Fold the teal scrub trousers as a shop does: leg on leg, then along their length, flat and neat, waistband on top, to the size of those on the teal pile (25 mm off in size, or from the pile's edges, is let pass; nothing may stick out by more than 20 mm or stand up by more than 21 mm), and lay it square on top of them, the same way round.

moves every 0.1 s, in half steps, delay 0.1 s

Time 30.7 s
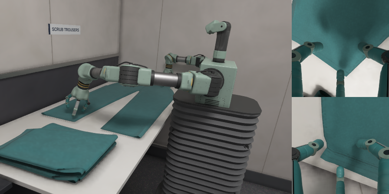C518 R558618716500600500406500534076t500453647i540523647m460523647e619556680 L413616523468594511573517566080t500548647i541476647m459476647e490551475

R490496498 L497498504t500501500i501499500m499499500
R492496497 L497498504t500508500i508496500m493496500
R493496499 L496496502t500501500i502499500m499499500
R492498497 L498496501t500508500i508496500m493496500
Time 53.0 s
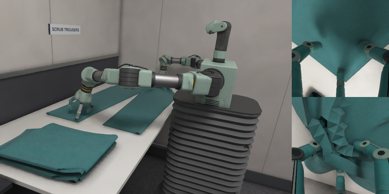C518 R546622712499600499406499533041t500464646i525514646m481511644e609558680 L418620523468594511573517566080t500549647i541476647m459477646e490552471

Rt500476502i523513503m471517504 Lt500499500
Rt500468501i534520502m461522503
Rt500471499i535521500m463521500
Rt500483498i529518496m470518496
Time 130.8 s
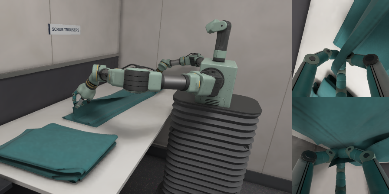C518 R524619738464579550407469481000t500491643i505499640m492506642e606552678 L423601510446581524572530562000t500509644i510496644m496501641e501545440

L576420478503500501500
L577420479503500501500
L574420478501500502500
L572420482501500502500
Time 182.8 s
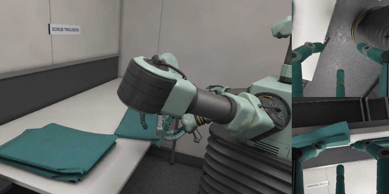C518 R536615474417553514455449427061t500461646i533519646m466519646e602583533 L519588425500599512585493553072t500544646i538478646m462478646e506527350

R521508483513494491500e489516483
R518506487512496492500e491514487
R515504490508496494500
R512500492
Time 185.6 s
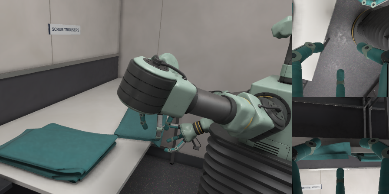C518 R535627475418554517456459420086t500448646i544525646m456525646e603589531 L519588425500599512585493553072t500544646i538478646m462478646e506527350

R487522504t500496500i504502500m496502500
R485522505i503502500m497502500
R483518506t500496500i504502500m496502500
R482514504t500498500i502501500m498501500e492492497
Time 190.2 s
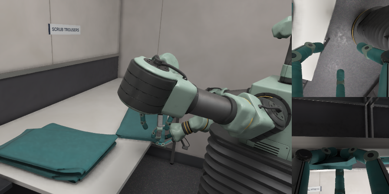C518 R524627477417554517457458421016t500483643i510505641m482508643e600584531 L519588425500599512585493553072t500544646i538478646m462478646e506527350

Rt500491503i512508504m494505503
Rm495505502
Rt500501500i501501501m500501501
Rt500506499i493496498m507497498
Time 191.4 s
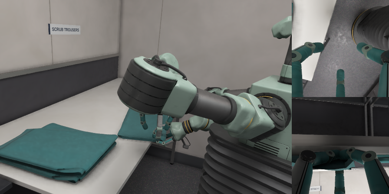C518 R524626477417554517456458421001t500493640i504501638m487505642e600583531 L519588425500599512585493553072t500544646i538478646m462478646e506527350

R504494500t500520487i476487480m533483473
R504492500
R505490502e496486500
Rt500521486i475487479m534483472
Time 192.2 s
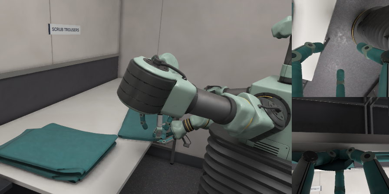C518 R525624477418555516456458421000t500493642i504501640m488505644e599581531 L519588425500599512585493553072t500544646i538478646m462478646e506527350

hold
R501490502 L498498505504506503500
R501484502499500498500 L496498513506512508500m500499500
R500476504 L492500520510518511500
R500470504501500497500 L489500523511520513500
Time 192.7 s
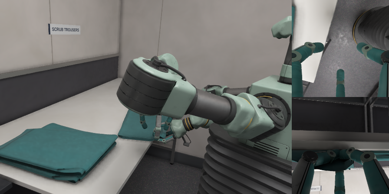C518 R525622477418555516456458421000t500493642i504501640m488505644e599580532 L518588427498599515588495548072t500544646i538478646m462478646e506528350

R501466506501500497500 L487500524511522513500
R498462505 L487502527512524514500t500501500i501500500m499500500
R498460505498500496500 L483502529513526516500
R497458508 L484502530515528517500
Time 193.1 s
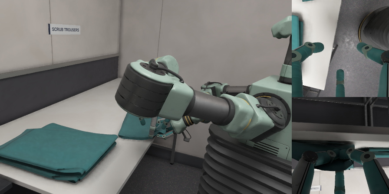C518 R524617479419556516455459421000t500493642i504501640m488505644e598575533 L515589432493597522594499535073t500545646i538478646m462478646e505530351

R496458509498500496500 L482502531515530517500
R495458512500500496500 L481502534516532519500
R492454515499500494500 L479502535516532519500
R489450519499500494500 L478502536519534520500
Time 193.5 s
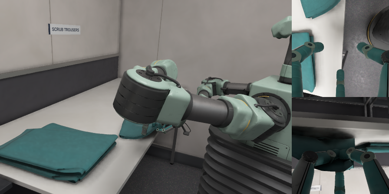C518 R523610480421559516454460421000t500493642i504501640m488505644e598568534 L511590438488594532598507517073t500545646i539478646m461478646e504534350

R486446521499500494500e503442510 L478502536519534520500
R484446521499500494500e501440506 L479504538519534520500t500501500i501499500m499499500
R481444525499500494500 L479504538519534520500
R481446525498500492500 L477506538519536520500
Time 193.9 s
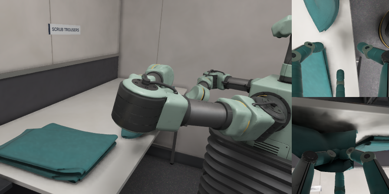C518 R519601484423562516452461421000t500493642i504501640m488505644e599558536 L507591445485588545598517498075t500545646i539477646m461477646e503539349

R480442528 L475502539518536522500
R479444526499500494500 L476502541518536522500t500501500
R480448528497500495500 L478504540520536521500
R481450525499500494500 L477504538520536521500
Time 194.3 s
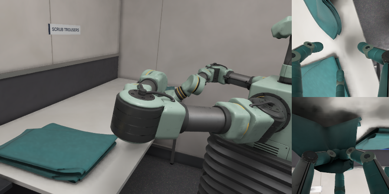C518 R516592489426565515451462422000t500493642i504501640m488505644e600549537 L502592452486581558593531479076t500546646i539477646m461477646e502544349

R479452526499500494500 L477504538520536521500
R479454524 L477504538520536521500t500501500i501499500m499499500
R478454527498500496500 L477504538519536520500
R478454527498500496500 L476504537517534521500
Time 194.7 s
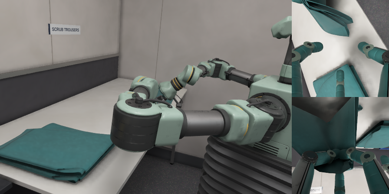C518 R511585493428568514450463422000t500493642i504501640m488505644e601544537 L498593460491572569582545465077t500547646i540477646m460477646e502548349

R479454529500500496500 L478502536517534521500
R478454527500500496500 L479504535516532519500i501500500m499500500
R476454528500500496500 L479502535516532519500
R476456528498500496500 L479502535515530517500
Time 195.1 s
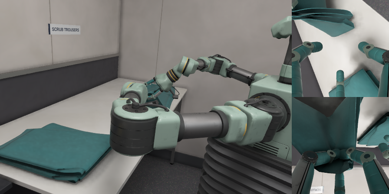C518 R507577498430570514449464422000t500493642i504501640m488505644e601539536 L493594466498564577568557454078t500547646i541477646m460476646e501551351

R476460528498500496500 L480502532515528517500
R478462527498500496500 L483502529514526515500t500501500
R480464523500500496500 L485502528514524515500
R483466520500500496500 L487502524512524514500
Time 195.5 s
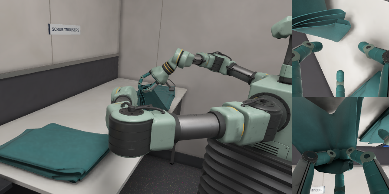C518 R502571504432572513448465422000t500493642i504501640m488505644e600536535 L490594472506557582553568450079t500548646i541477646m459476646e500555354

R486470516500500496500 L487500524511522513500
R489476514500500496500 L489500519510518511500
R494484510 L496498513
hold
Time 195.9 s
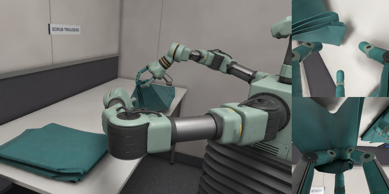C518 R500568506434574513447466422000t500493642i504501640m488505644e599533533 L488595475511553584545573448079t500548646i541477646m459476646e499559357

R503494501 L503496501501502502500
Le497496508
hold
hold
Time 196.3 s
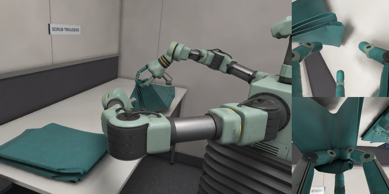C518 R500567506434574513447467422000t500493642i504501640m488505644e599533533 L488595475511553584544574448079t500548646i541477646m459476646e499558357

hold
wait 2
L505496502
L506494504
hold
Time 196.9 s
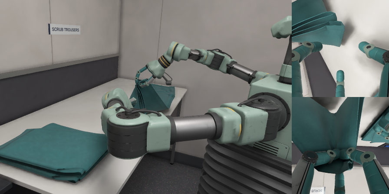C518 R499567506434574513447467422000t500493642i504501640m488505644e599533533 L488595476511553584544574448079t500548646i541477646m459476646e499558358

hold
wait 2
L513498498498492501500t500501500i501499500m498499500
L523498497496482500500t500502500i502499500
L536496495496476500500
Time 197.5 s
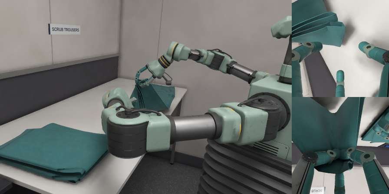C518 R499567506434574513447467422000t500493642i504501640m488505644e599533533 L488595476509553584545573449080t500548646i541476646m459476646e499556357

L542496495496476500500t500502500i502499500m498499500
L548496494496476500500
L551498495496476500500t500502500i502499500m498499500
L552496496496476500500
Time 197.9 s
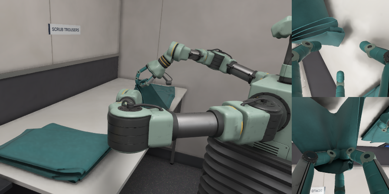C518 R500567506434574513447467422000t500493642i504501640m488505644e599533533 L495595475497556583552572453084t500550646i543475646m457475646e499553356

L552496496496476500500i502499500m498499500
L549494500495474498500
L546496502495474498500t500501500
L541496506497474499500
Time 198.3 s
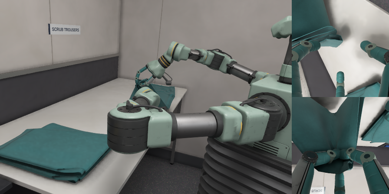C518 R499567506434574513447467422000t500493642i504501640m488505644e599533533 L503595474485558580558570459087t500551646i545474646m455474646e498555359

L538498510497474499500t500502500i502499500m498499500
L538498514497474499500
L538498519497474499500t500502500
L539498521497474499500
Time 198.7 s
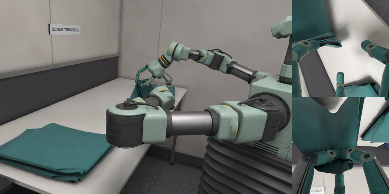C518 R499567506434574513447467422000t500493642i504501640m488505644e599533533 L509595476474560576564569468090t500553646i546474646m454473646e496556369

R504496500 L538500523499474498500t500502500i502499500m499499500
L536500522497474499500e492490596
L532500524498474501500t500502500m498499500e495488597
Re496502497 L528496520498476501500i501499500e502484593
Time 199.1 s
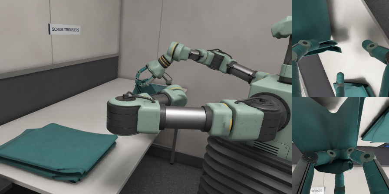C518 R500567506434574513447467422000t500493642i504501640m488505644e599533533 L514595479463561570569568477093t500555646i547473646m453473646e494554385

L524496517498476501500
L518496509
L511496504500490500500
L504498500
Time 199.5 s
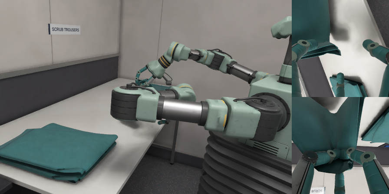C518 R500567506434574513447467422000t500493642i504501640m488505644e599533533 L518595482454561565571569485095t500556646i548472646m452472646e495552396

hold
hold
hold
hold
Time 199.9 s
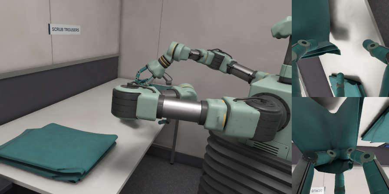C518 R500567506434574513447467422000t500493642i504501640m488505644e599533533 L518595482454561564572568486095t500556646i548472646m452472646e495552396

hold
L504500498
hold
hold
hold
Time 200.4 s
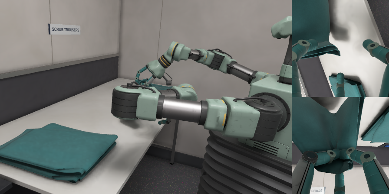C518 R500567506434574513447467422000t500493642i504501640m488505644e599533533 L518596482454561564572568486095t500556646i548472646m452472646e495553396

hold
L496500509t500499500i498501500m502501500
L487502518t500496500i497502500m503502500
L478506527t500493500i491505500m509505500
L473506531t500497500i497502500m503502500
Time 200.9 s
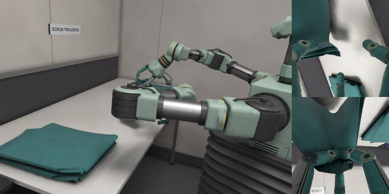C518 R500567506434574513447467422000t500493642i504501640m488505644e599533533 L516596484454561564572568486091t500554646i546473646m454473646e495554396

L472506534t500495500i492504500m508504500
L471506535t500489499i487508498m513508498
L472504534t500498500i497502500m503502500
L472502534t500500501i502499501m498499501
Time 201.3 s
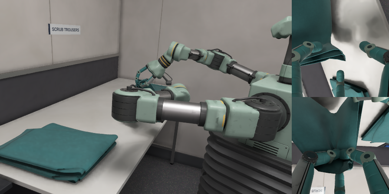C518 R500567506434574513447467422000t500493642i504501640m488505644e599533533 L511598490454561564572568486068t500545646i535480645m465480645e495556397

L473500536i506496501m494496501
L473500536t500499500i503498500m498498500
L475500535e502496517
L478498531t500497500i499501500m501501500e504494516
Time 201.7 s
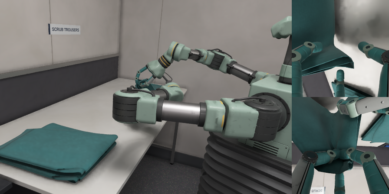C518 R500567506434574513447467422000t500493642i504501640m488505644e599533533 L505599496454561564572568486076t500546647i540477646m461477646e495557400

L480498528t500495499i493504499m506504499e502500513
L485496523t500499500i499501500m501501500
L491498513
Li502499501m498499501
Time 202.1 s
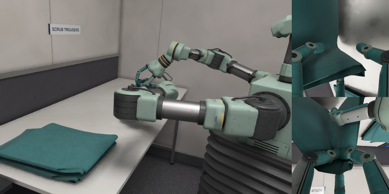C518 R500567506434574513447467422000t500493642i504501640m488505644e599532533 L502599501454561564572568486069t500543646i536479646m464479646e496556402

L503496501
L504496500500500500500
hold
hold
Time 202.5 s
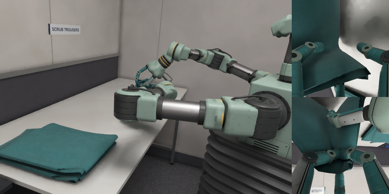C518 R500567506434574513447467422000t500493642i504501640m488505644e599532533 L501599501454561564572568486072t500544646i538478647m462478647e496556402

hold
hold
hold
hold
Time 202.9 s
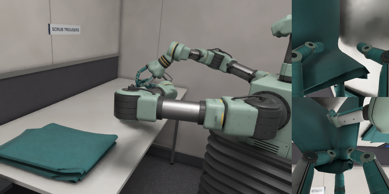C518 R500567506434574513447467422000t500493642i504501640m488505644e599532533 L501599501454561564572568486072t500544646i538478647m462478647e496556402

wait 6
L502496499t500498500i497502500m503502500
L501494497t500490498i487507497m513507497
L503492496t500495500i496502500m504503500
L503490496t500496499i495503499m505503499
L505488497t500487497i485509495m515509495
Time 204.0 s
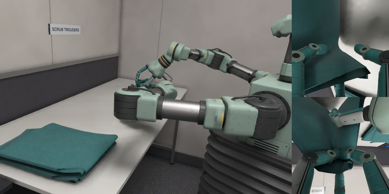C518 R500567506434574513447467422000t500493642i504501640m488505644e599532533 L501598501454561564572568486057t500538646i531482646m469482646e496556402

L503488496t500497501i497502501m503501501
L504488496t500498502
L503490496t500498500i496502500m504502500
L504490498t500486496i482510493m518510493
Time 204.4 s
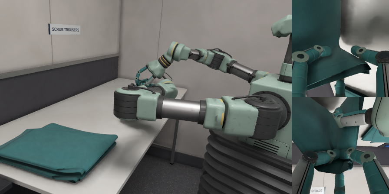C518 R500567506434574513447467422000t500493642i504501640m488505644e599532533 L501597500454561564572568486047t500533647i526485646m474484646e496555401

Lt500498500i498501500m502502500
L504494498t500495499i495503499m505503499
Lt500495499i496502499m504502499
Li494504498m506503498
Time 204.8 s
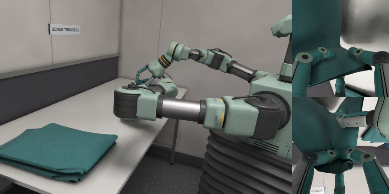C518 R500567506434574513447467422000t500493642i504501640m488505644e599532533 L502596500454561564572568486028t500525645i517490644m482490644e496555401

L501496497t500497500i497502500m503502500
Lt500495499i494503498m506504498
L501496497t500495499
Lt500497500i498501500m502501500
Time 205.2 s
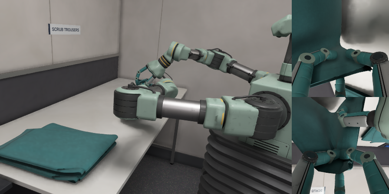C518 R500567506434574513447467422000t500493642i504501640m488505644e599532533 L501596500454561564572568486013t500518643i511494642m489494642e496555401

Lt500495499i495503498m505503498
L501498497t500497500i496502499m504502499
Lt500491497i489506494m511506494
Lt500489495i486508492m514508492
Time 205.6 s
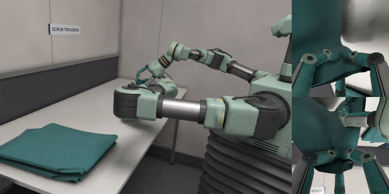C518 R500567506434574513447467422000t500493642i504501640m488505644e599532533 L501596500454561564572568486007t500514643i509495642m490495642e495555400

Lt500491496i488506493m512506493
Lt500485492i480510487m520511486
L501498497t500485492m521511486
Lt500479486i474513479m528515477
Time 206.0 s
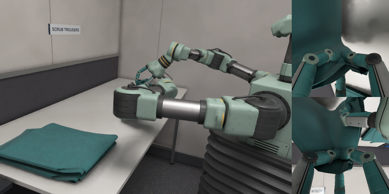C518 R500567506434574513447467422000t500493642i504501640m488505644e599533533 L501596500454561564572568486003t500511643i507498641m490496642e495555400

Lt500477484i472514476m531516474
hold
Lt500477484i471513476m531516473
L501498497
hold
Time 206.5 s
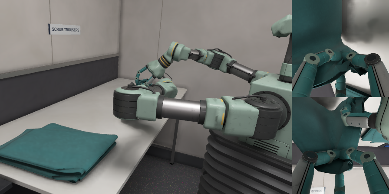C518 R500567506434574513447467422000t500493642i504501640m488505644e599533533 L501596499454561564572568486003t500510643i507499641m491496642e495555400

hold
hold
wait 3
R507496501498502501500 L500498500496508502500
R510496502 L496498502494516505500
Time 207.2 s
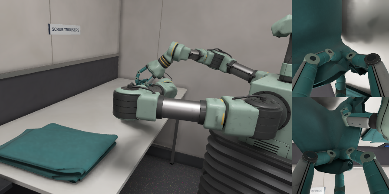C518 R500567506434574513446466423000t500493642i504501640m488505644e599533533 L500596499455562564571568484002t500510643i507499641m491496642e495555399

R513498503496504502500 L492498502493522508500
R514498502497504504500 L493498504493526508500
R516498501497504504500 L493498504491528509500
R516498501497504504500 L491496504491528509500
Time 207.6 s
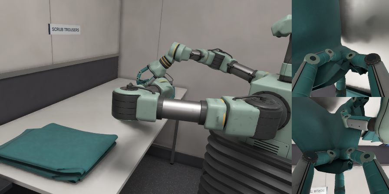C518 R502568507433573513445464425000t500493642i504501640m488505644e601533535 L499596500462563568564571470002t500511643i507499641m490497642e495554396

R516500501495504503500 L491496504489530510500
R516502501495504503500 L491496504490532512500
R519502502496504504500 L488496504490534512500
R518502500496504504500 L489496505490534512500
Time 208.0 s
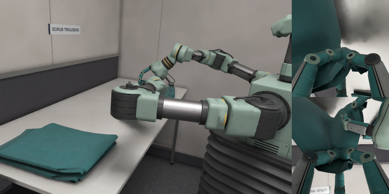C518 R504568507432573513444461427000t500493642i504501640m488505644e603534537 L497596501470565570554572456002t500511643i507499641m490497642e495552393

R519502502496504504500 L487494506487534511500
R519504502495504503500 L490494507487536511500e502472504
R519504502496504504500 L488492508487538513500i472513476e502470504
R519506502496504504500 L488492508487538513500
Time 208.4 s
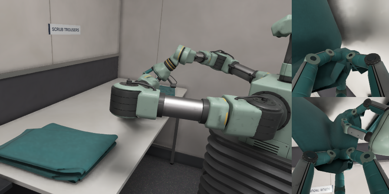C518 R506570507431571512443457429000t500493642i504501640m488505644e605535539 L495596502481569570538571441002t500511643i506500641m490497642e495548392

R519506502496504504500 L488490508487540513500
R519508502495506503500 L490492507487540513500
R518508500495506503500 L491490509489540514500
R516508501494506505500 L491490509490538516500
